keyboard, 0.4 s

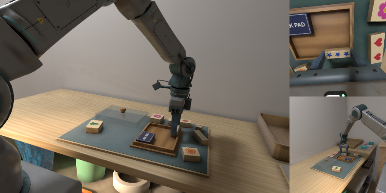R 135 293 688, 0 100 0, 30 0 95, 70. Base. Camera 341, 2 26 97, 100 -7 0

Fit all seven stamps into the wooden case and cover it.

> f2 x10
